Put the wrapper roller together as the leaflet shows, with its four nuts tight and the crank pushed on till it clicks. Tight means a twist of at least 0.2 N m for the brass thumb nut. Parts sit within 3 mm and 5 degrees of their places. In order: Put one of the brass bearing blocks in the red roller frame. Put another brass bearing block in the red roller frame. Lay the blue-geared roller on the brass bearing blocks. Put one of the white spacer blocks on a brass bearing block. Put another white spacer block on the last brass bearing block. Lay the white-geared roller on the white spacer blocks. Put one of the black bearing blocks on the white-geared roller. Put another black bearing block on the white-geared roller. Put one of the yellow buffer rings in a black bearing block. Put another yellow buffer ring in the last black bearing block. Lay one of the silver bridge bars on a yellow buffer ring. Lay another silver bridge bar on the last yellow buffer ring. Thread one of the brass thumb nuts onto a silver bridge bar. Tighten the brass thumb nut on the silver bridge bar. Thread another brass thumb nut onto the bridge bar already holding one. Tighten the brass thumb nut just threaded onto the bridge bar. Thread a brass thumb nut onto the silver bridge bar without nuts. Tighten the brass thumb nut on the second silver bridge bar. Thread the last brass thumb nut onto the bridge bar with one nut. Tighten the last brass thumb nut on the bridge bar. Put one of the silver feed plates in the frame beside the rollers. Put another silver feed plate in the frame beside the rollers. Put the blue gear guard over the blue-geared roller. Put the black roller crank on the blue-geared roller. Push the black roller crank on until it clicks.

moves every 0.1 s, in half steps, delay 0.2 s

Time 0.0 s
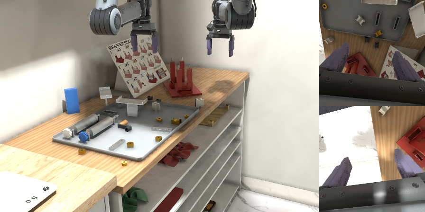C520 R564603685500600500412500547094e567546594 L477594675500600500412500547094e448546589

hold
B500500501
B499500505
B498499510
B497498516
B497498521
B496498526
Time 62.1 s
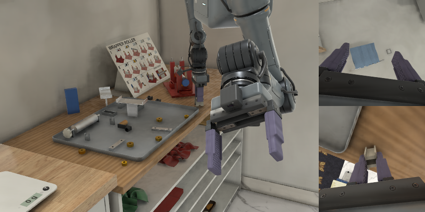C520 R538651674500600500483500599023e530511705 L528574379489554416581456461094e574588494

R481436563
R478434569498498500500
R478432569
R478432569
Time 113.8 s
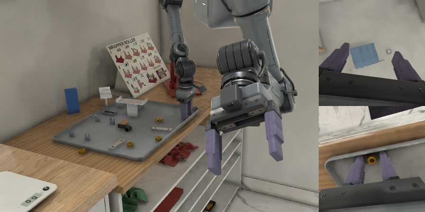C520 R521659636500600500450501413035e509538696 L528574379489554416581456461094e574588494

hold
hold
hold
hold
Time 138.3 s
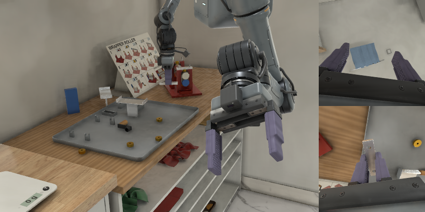C520 R504628676500600499493499400019e539498705 L528574379489554416581456461094e573589494

R515468605500490500500
R516470603502492500500e535468489
R513472605502492500500e524478491
R515478605500490500500e516484493
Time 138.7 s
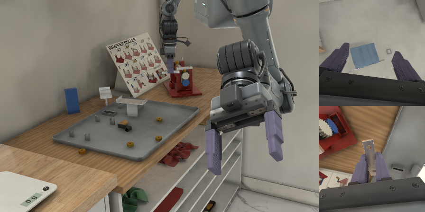C520 R507621696500600500499500400019e548488702 L528574379489554416581456461094e574588494

R515484607500490500500
R515492607502492500500
R515498607502492498500
R514500609500490498500
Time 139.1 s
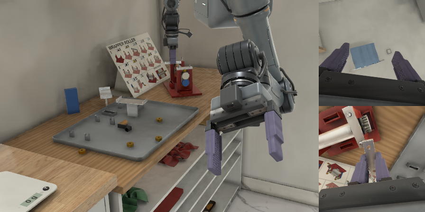C520 R510617720500600500506500400019e549486702 L529574379489554416581456461094e573588494

R514500609500490500500
R515500607502492500500
R514500601502492500500
R511502584500492500500
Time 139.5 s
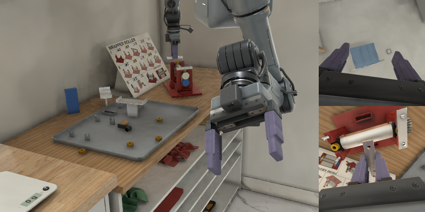C520 R513617744500600499513499401019e543491704 L528574379489554416581456461094e574588494

R509506563
R506516538502498500500
R503520517502498500500
R499514506
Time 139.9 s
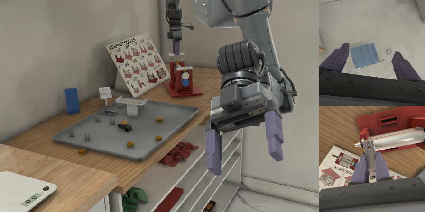C520 R516618761500600499518499402019e536498705 L528574379489554416581456461094e574588494

hold
hold
hold
R502506498
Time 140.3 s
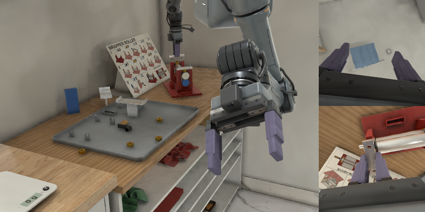C520 R516621762500600500518500402019e535500705 L528574379489554416581456461094e574588494

R504512499
R502518498
R500522500
R500524500
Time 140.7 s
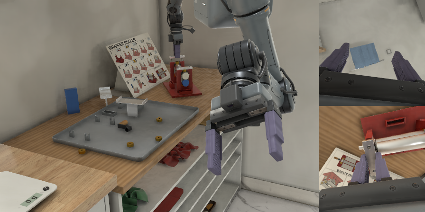C520 R516623762500600500518500402019e535501705 L528574379489554416581456461094e574588494

R500520500
R500510500
hold
hold
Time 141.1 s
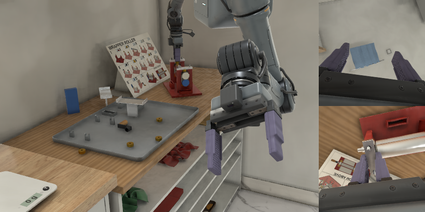C520 R516627762500600500518500402019e533504706 L528574379489554416581456461094e574588494

R500500500500500500515
R500500500500500500510
hold
hold
hold
